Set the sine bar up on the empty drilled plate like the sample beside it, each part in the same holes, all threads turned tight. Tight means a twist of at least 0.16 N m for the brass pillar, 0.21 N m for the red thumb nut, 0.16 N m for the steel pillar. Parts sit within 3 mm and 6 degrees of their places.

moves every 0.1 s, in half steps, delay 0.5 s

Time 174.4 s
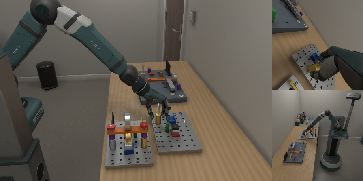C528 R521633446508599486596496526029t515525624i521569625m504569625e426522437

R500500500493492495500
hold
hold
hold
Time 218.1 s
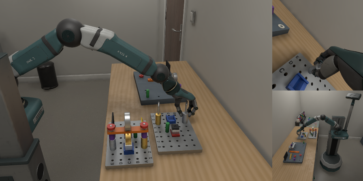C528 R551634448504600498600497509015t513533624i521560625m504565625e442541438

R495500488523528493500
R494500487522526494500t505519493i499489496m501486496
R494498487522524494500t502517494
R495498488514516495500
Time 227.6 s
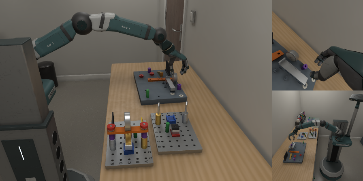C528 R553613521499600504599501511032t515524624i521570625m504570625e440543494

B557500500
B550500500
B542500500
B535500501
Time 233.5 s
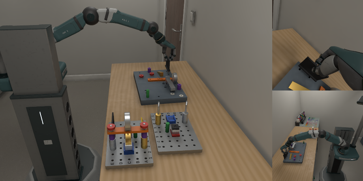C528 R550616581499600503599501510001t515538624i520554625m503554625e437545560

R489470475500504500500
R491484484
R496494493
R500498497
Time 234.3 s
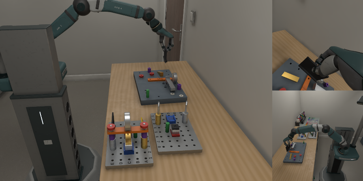C528 R544597568499600504600501503001t515538624i520554625m503554625e428532554

B486500500
B478500500
B471500500
B465500499
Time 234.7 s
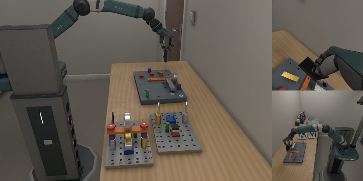C528 R544597568499600504600501503001t515538624i520554625m503554625e428532554

B458500499
B452500499
B446500500
B441500499
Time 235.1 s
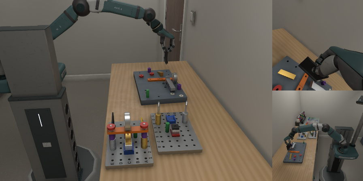C528 R544597561499600503600501503001t515538624i520554625m503554625e429532549

B437500499
B433500499
B430500500
Rt500515495 B428500499
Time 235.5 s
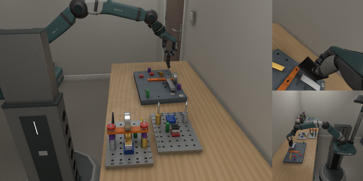C528 R545597542499600503600501503001t515538624i520554625m503554625e430532532

B426500499
B425500499
B426500499
B427500499
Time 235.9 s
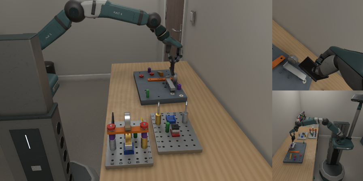C528 R547597515499600503600501503001t515538624i520554625m503554625e431532505

B428500499
B430500499
B433500499
B438500499
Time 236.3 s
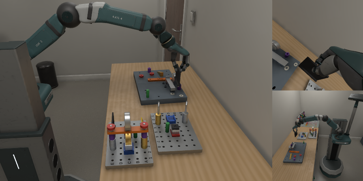C528 R549597483499600504600501503001t515538624i520554625m503554625e433532474

B442500500
B447500500
B452500500
B459500499
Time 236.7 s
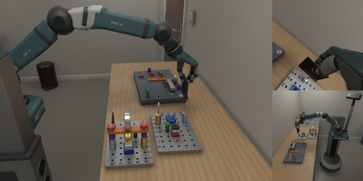C528 R550597452499600504600501502001t515538624i520554625m503554625e435532443

B466500499
B473500499
B480500500
B487500500
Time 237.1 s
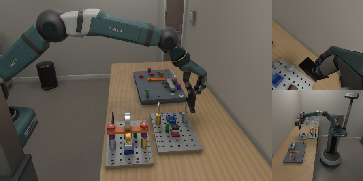C528 R552597428499600504600501502001t515538624i520554625m503554625e436532418

B494500500
hold
hold
hold
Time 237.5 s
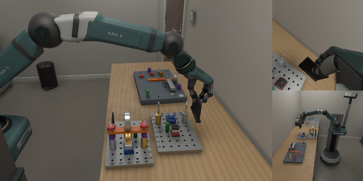C528 R552597414499600504600501502001t515538624i520554625m503554625e437532403

hold
hold
hold
R500508508
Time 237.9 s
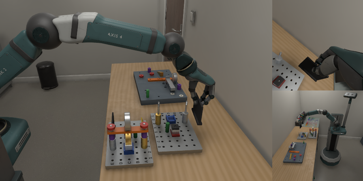C528 R553597412499600504600501502001t515538624i520554625m503554625e437532399

R499518520500498500500
R500532533500494500500
R499544541500494500500
R497560548500494500500
R499568550501494499500
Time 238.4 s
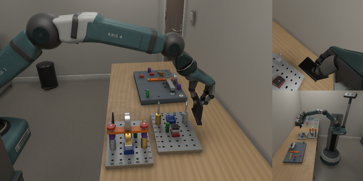C528 R553597412499600504600501502001t515538624i520554625m503554625e437532400

R498572537500496500500
R499566517500498500500
R498554504
R499540501
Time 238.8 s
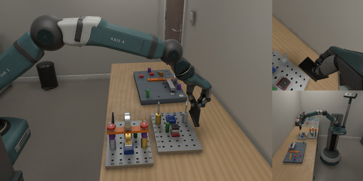C528 R552605419498600504600502505001t515538624i520554625m503554625e438533402

R499524501
R500512500t500515494m501493496
R500504500
hold
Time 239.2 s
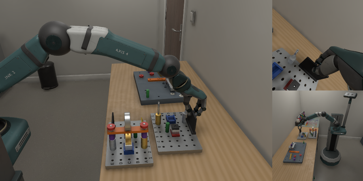C528 R552619425498600504600502508001t515538624i520554625m503554625e441538405

R500500500
hold
hold
hold
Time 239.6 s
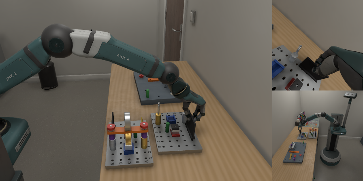C528 R552624425498600504600501508001t515538624i520554625m504553625e443540405

hold
R501500501499498499500
R501502501497496500500
R501504501497496500500
R501506501
R500508500
R500510500
R500512500
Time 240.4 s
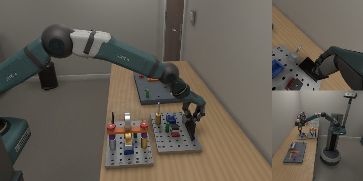C528 R552624425499600504600501509001t515538624i520554625m504553625e443540405

R499514501
R499518501
R501500501500500500500
hold
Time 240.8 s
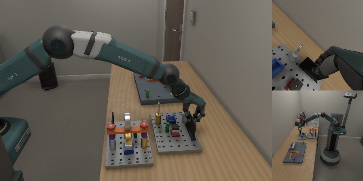C528 R553626425499600503599501511001t515538624i520554625m504553625e443541405

hold
hold
hold
hold
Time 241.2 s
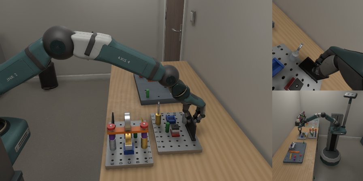C528 R553626425499600503599500511001t514538624i520553625m504553625e444541405

R497494500
R497488500
R499488501
R500492500m501494498
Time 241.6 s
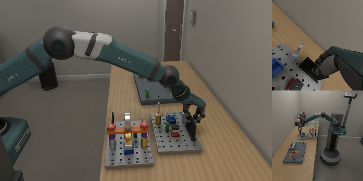C528 R553626425499600503599501511001t514538624i520553625m504553625e444541405

R500494500
hold
hold
hold
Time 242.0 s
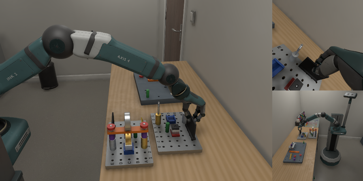C528 R553625425499600503599500511001t514538624i520553625m504553625e443541405

hold
hold
R500500497
R500500497500502500500
R502502496501502499500
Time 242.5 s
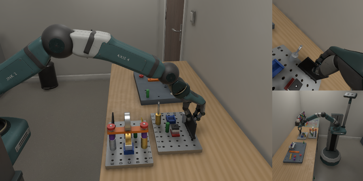C528 R553624425499600503599501511001t514538624i520553625m504553626e443540405

R500502497501502499500
R500502497501504499500
R500502497
R500504497
R500508497500502500500
R499510499
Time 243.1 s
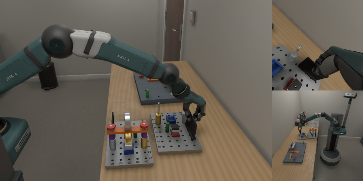C528 R553624425500600503600500510001t514538624i520553625m504553626e443540405

R499510499
R500510500500500500500
R500512500
R500510500
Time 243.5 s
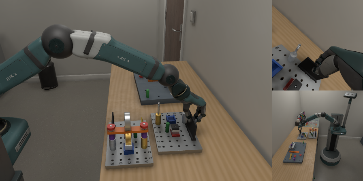C528 R553625424500600504600500508001t514538624i520553625m504553626e443540405

R500508500
hold
hold
hold
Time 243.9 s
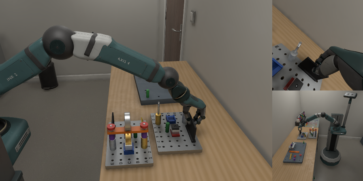C528 R553627424500600504600500508001t514538624i520553625m504553626e443541405

R500500500
hold
hold
hold
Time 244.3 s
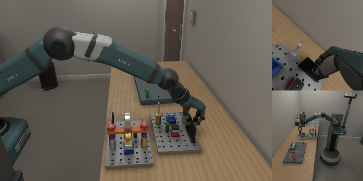C528 R553628424500600505600499508001t515538624i520553625m504553625e444542405

R500500500
Rt501515495i500492497m500493496
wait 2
Rt501511497i500494498m500495498
Rt500503499i500498499m500499499
Rt500499500i500501500m500501500
Rt500497500i499503500m500503500
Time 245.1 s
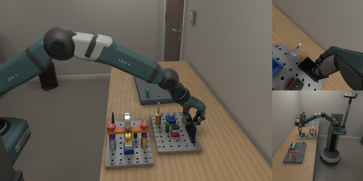C528 R553628424500600505600500508001t515537624i521554625m504553625e444542405

Rt500496500i500505500m500504500
hold
Rt500499500m500505500
hold
R500498500i500501500
R499490499
